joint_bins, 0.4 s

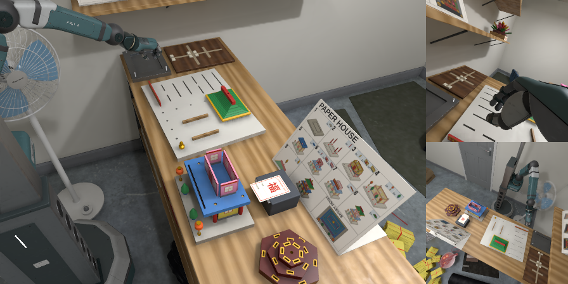R joints 68 29 95 6 31, 342 -616 234, 39 -13 -91, -4 -99 13, 15, tips 15 32 125, 24 61 126, 7 62 125. Torso joints 611. Base. Camera -840 -366 928, 63 -29 -72, -41 -91 1

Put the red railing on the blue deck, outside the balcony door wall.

127 143 135 106 129 38 128 128 128 128 128 128 128 128 128 128 128 128 128
